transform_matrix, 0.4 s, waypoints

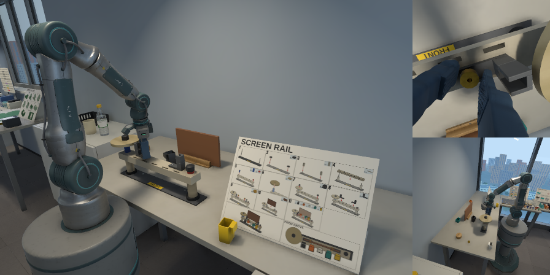R 342 168 138, 6 18 -98, 30 93 19, 33. Base. Camera -81 -910 588, 55 77 -34, 80 -60 -7
matrix: -0.950 0.305 0.062 0.342 0.311 0.933 0.180 0.168 -0.003 0.191 -0.982 0.138; gripper: 0.033
base: 0.000 0.000 0.000

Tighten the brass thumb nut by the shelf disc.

matrix: -0.798 -0.592 -0.119 0.328 -0.603 0.783 0.153 0.165 0.002 0.193 -0.981 0.138
